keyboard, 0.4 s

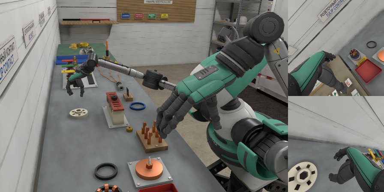R -359 503 1214, 0 100 -1, -94 0 35, 52, tips 15 13 124, 24 80 125, 7 81 125, -10 40 66, -21 39 60. L 100 244 430, 0 100 1, 99 0 12, 96, tips 15 12 123, 21 -106 124, 4 -106 125, -13 -107 122, -28 -104 102. Base. Camera 591, 1 39 92, 100 -2 0

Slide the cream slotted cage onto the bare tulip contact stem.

R> d23 f13 s67 q29
